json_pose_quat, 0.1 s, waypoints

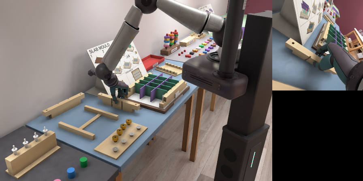R 450 287 896, 1 -4 -100, 37 -93 4, 19, tips 15 30 124, 23 64 125, 6 64 125, -10 40 60, -21 40 54. Base. Camera -552 928 1524, 72 -54 -44, -60 -80 1
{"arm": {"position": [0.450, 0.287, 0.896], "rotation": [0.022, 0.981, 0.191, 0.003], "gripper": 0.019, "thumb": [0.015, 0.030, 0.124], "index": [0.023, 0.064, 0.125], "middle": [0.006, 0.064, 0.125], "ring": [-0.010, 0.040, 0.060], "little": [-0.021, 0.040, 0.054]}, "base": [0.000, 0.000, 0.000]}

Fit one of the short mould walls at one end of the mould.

{"arm": {"position": [0.451, 0.287, 0.897], "gripper": 0.004, "thumb": [0.016, 0.044, 0.121], "index": [0.023, 0.058, 0.123], "middle": [0.006, 0.057, 0.122], "ring": [-0.010, 0.040, 0.059], "little": [-0.021, 0.040, 0.053]}}
